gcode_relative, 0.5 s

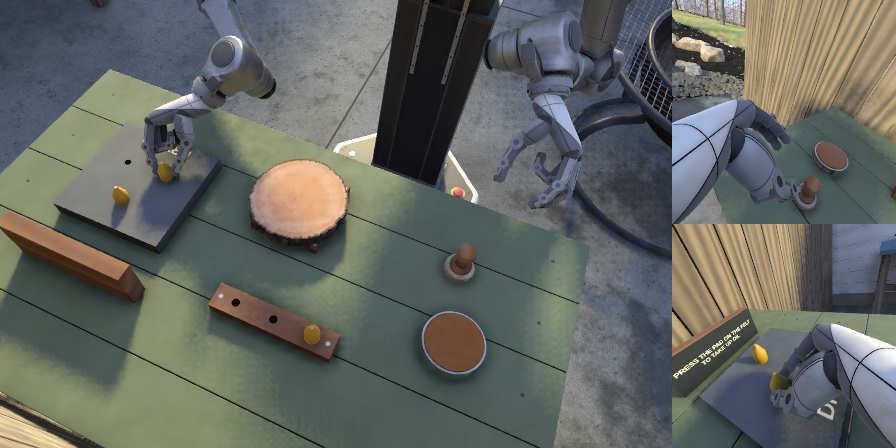R 587 -338 55, 70 19 -68, 25 -97 -2, 9, tips 16 33 133, 17 68 135, 7 49 68, -11 46 60. L 445 263 174, 66 -28 -70, -38 -92 0, 52, tips 13 -17 134, 26 -85 136, 7 -85 135, -11 -43 71. Base. Camera 999 162 791, -50 -18 -85, -41 91 4

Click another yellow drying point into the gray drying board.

T1 G91 G1 X0.0 Y0.7 Z-11.6 A0.0 B0.0 C0.0 S0.0
T2 G91 G1 X-0.4 Y0.3 Z0.1
